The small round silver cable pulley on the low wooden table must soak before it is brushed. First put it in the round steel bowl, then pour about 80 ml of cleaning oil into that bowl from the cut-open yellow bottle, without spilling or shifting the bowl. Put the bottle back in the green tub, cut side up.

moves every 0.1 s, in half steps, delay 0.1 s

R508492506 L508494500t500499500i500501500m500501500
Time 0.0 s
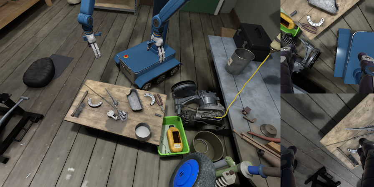C553 R418674481499600501559501419126t500425646i512574647m488574647e445555532 L531658453499600500441500580126t500575645i512426647m488426647e570531432

R508488500 L504496490498504502500t500488500i500512500m500512500
R502480504500502498500 L489496476496508506500i500512500m500512500
R492468506502504498500 L467494459496512512500t500490500i500511500m500511500
R486456506502504498500 L446494442494520516500t500493500i500511500m500511500
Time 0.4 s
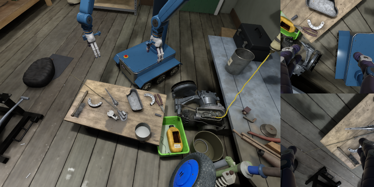C553 R417672480500600501558501418126t500425646i512574647m488574647e445554531 L528659450497600498444500583110t500564646i512437647m488437647e568531431

R484446506504506496500 L434490434491524520500t500494500i500511500m500511500
R480436505504508494500 L428486432493528520500t500494500i500511500m500511500
R482432505504508494500 L428482434493530518500t500494500i500511500m500511500
R484428506504508494500 L424478434493532518500t500493500i500511500m500511500
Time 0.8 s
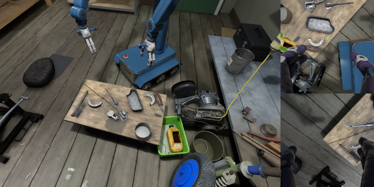C553 R411660480503600504553502415126t500425646i512574647m488574647e443546531 L511657435482598495462498592086t500556646i512452647m488452647e552524430

R488428506504508492500 L424474438496532516500t500492500i500511500m500511500
R490428506504508490500 L426470438496534514500t500491500i500512500m500512500
R494428506504506490500 L428464440496536512500t500491500i500512500m500512500
R496426506502506490500 L430458440498536508500t500491500i500512500m500512500
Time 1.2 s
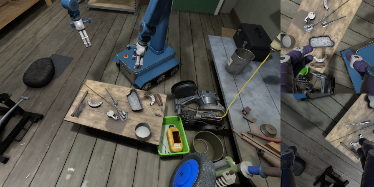C553 R408648480508599506549502413126t500425646i512574647m488574647e441540532 L495654424473596497482498598066t500547646i512464647m488464647e542520431

R500428510502506490500 L434452442498536502500t500491500i500506500m500506500
R502426510502506490500 L436448444496538498500t500489499i500506499m500506499
R506426510502506488500 L434444446494536496500t500488499
R508426508500504488500 L434442446492536494500t500498499
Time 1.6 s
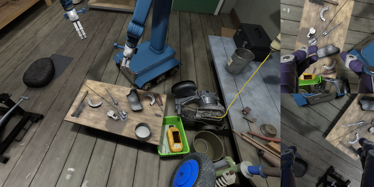C553 R405631479515599507544499410126t500425646i512574647m488574647e440529533 L478644411473596504512500599041t500533645i512474646m488474646e527515436

R510426510500504488500 L440438446490534492500t500492498i500509498m500509498
R514426512500504486500 L444432446490532490500t500497500i500502500m500502500
R516430512500502486500 L446426446488528488500t500488498i500506499m500506499
R516436510500502488500 L448420446486526486500t500498501i500496501m500496501
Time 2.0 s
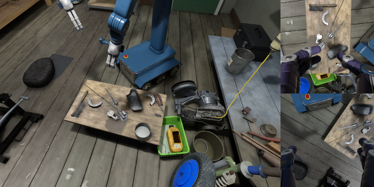C553 R405617479522597505541495409126t500425646i512574647m488574647e440522534 L466633401480598503533503594032t500527645i512479646m488479646e519513440

R516452510500502490500 L456418451484524486500
R516464512500502492500 L459414453485522484500
R516478512 L467422463484516486500
L475436473486510488500
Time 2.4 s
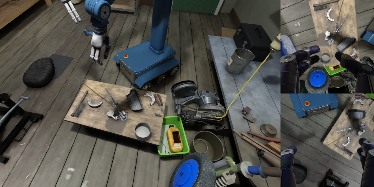C553 R406608479527596504540493408126t500425646i512574647m488574647e440516536 L456616390491599496549508587033t500525645i512476646m488476646e510511445

L488460486
L500484496496502498500
R510498506500498498500 L506496500
hold
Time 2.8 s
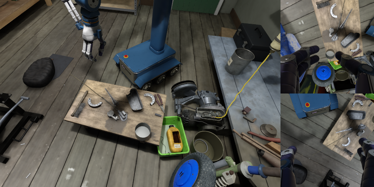C553 R406607479528596505540493409126t500425646i512574647m488574647e440516536 L453610387494599492553510584033t500526645i512475646m488475646e507510447

hold
hold
hold
hold
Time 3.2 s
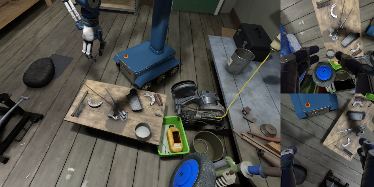C553 R406607479528596505540493409126t500425646i512574647m488574647e440516536 L453610387494599491552510585033t500526645i512475646m488475646e507510447

R510498508500500500500
L508496504
hold
L508496502
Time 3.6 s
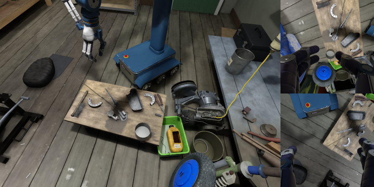C553 R406607479528596505540493408126t500425646i512574647m488574647e440516536 L453610387494599492552510585033t500526645i512475646m488475646e507509447

hold
hold
R510502506 L508504504
R510512506e480570499 L508512504e476566497
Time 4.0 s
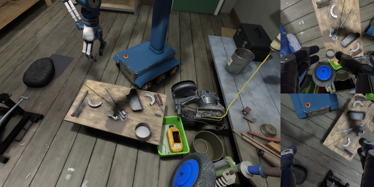C553 R406608479528596505540493408126t500425646i512574647m488574647e440516536 L453610387494599491552510585033t500526645i512475646m488475646e507510447

R510524506e480584499 L506524502e476578497
R510532504e480592499 L506532502e476586497
R508538504e478598499 L506540502e474590497
R508548506e478604499 L506548504e474598497
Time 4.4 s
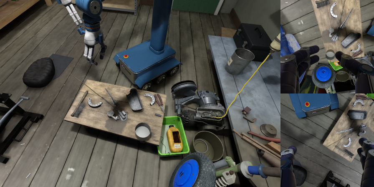C553 R407614479528596505540493408126t500425646i512574647m488574647e440523536 L453617387494599492552510585033t500526645i512475646m488475646e507517447

R508554506e478610499 L506554504e474602497
R508550504e478606499 L506550502e476600497
R508540504e480598499 L508540502e478592497
R508540506e480598499 L508540504e478592497
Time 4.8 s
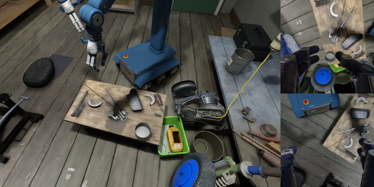C553 R406626479528596505540493408126t500425646i512574647m488574647e439534536 L453628387494599492552510585033t500526645i512475646m488475646e507527447

R508540506e480598499 L508542504e478594497
R508544506e480600499 L506546504e476596497
R508540504e482596499 L506540502e478592497
R508544506e480600499 L506544502e478594497
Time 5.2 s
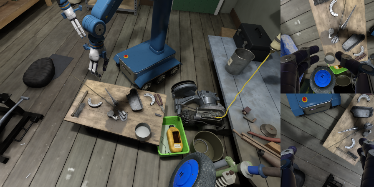C553 R406635479528596505540493408126t500425646i512574647m488574647e439543536 L453637387494599492552510585033t500526645i512475646m488475646e507537447

R508540506e482598499 L506542502e478592497
R508542506e482598499 L506544504e478592497
R508542504e482596499 L506542504e478590497
R508540506e482594499 L506538504e480588497
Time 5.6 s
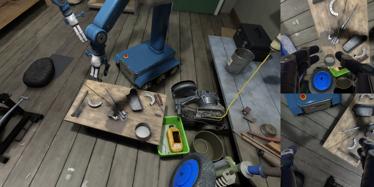C553 R407644479528596505540493409126t500425646i512574647m488574647e439553536 L453647387494599492552510585033t500526645i512475646m488475646e506547447

R508542506e482596499 L506540502e478590497
R508542506e482596499 L506542502e480590497
R508542504e482596499 L506544504e478592497
R506540504e482594499 L506542504e480590497
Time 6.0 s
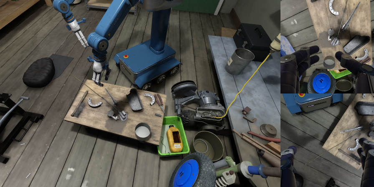C553 R407653479528596505540493409126t500425646i512574647m488574647e439560536 L453655387494599491552510585033t500526645i512475646m488475646e506554447

R508540506e482594499 L506540502e480588497
R508542506e482594499 L506542502e480588497
R508542506e482592499 L506542502e480588497
R506536504e484588500 L504536504e480582499
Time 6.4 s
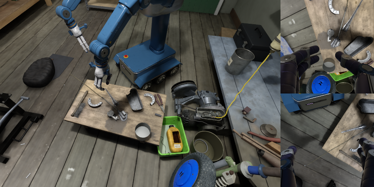C553 R407662479528596505540493409126t500425646i512574647m488574647e439570536 L453664387494599491552510585033t500526645i512475646m488475646e506563447

R506526504e484582500 L504526504e482576499
R506516506e484572500 L506516504e482566499
hold
hold
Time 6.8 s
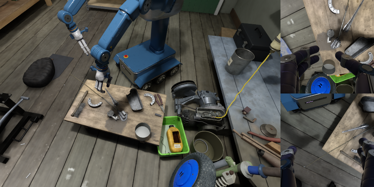C553 R406667479528596505540493409126t500425646i512574647m488574647e439577536 L453670387494599491552510585033t500526645i512475646m488475646e506570447

R508498504
hold
hold
hold
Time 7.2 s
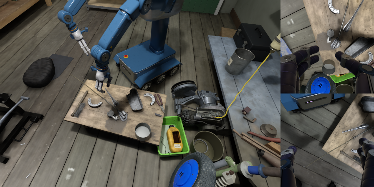C553 R407667479528596505540493409126t500425646i512574647m488574647e439577536 L453670387494599491552510585033t500526645i512475646m488475646e507571447

R506502506 L506502502
R506510506e484560500 L504512502e480556497
R506522506e484570500 L504522504e480568497
R508532504e484580500 L506532504e482576497
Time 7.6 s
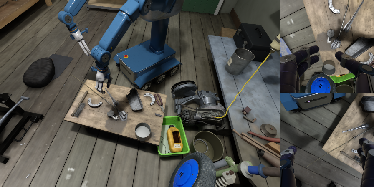C553 R406669480528596505540493409126t500425646i512574647m488574647e439578536 L453671387494599491552510585033t500526645i512475646m488475646e506572447

R508538504e484588500 L506538502e482582497
R508546504e484594498 L506548502e480590497
R506554504e482600499 L504556504e478594497
R506550504e482596499 L504550504e480590497
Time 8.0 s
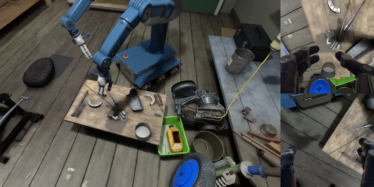C553 R407678479528596505540493409126t500425646i512574647m488574647e439587536 L453681387494599491552510585033t500526645i512475646m488475646e506580447

R506542506e484590500 L504542502e482586497
R506544506e484590500 L506542502e482586497
R506538506e484584500 L506536502e482580497
R506540506e486586500 L504540504e482582497
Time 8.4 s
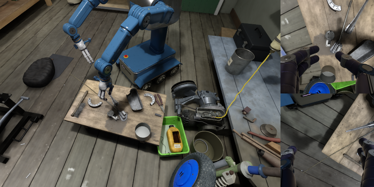C553 R407688479528596505540493409126t500425646i512574647m488574647e439597536 L453691387494599491552510585033t500526645i512475646m488475646e506590447

R506540504e486588500 L504540502e484584498
R506542504e486588500 L504542502e482584497
R506542504e486586500 L504542502e484582498
R506538504e486582500 L504538504e484578498
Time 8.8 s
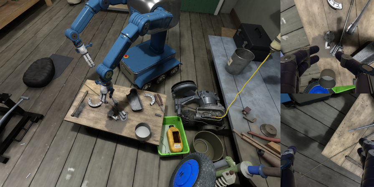C553 R407699479528596505540493409126t500425646i512574647m488574647e438608536 L453701387494599491552510585033t500526645i512475646m488475646e506602447

R506536506e486582500 L504536504e484578498
R506540506e486584500 L504540502e484580498
R506534504e488580500 L504536502e484576498
R506534504e488580500 L504534502e486574498
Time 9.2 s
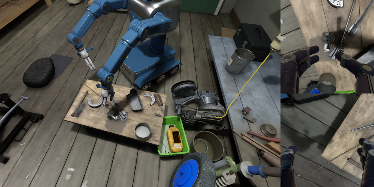C553 R407706480529596505540493409126t500425646i512574647m488574647e438615536 L453708387494599491552510585033t500526645i512475646m488475646e505609447

R506538504e488582500 L506538504e486578498
R506540504e488584500 L504540502e486580498
R504542504e486584500 L504542502e484580498
R504538504e486580500 L504538502e484576498
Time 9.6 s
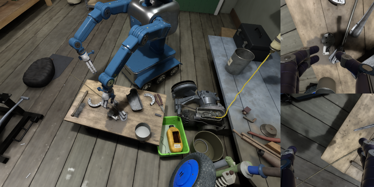C553 R407715479528596505540493409126t500425646i512574647m488574647e438626536 L453718387494599491552510585033t500526645i512475646m488475646e505619447

R504534504e488576500 L504534504e486572498
R506534504e488576500 L504536504e486574498
R506536504e488578500 L504536504e486576498
R506532504e490574500 L504532502e486572498
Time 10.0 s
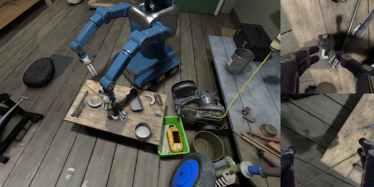C553 R407722479528596505540493409126t500425646i512574647m488574647e438632536 L453725387494599491552510585033t500526645i512475646m488475646e505625447

R506524504e490568500 L504524502e488566500
R506514504e490558500 L504514502e488556498
R504504504 L504504502
hold
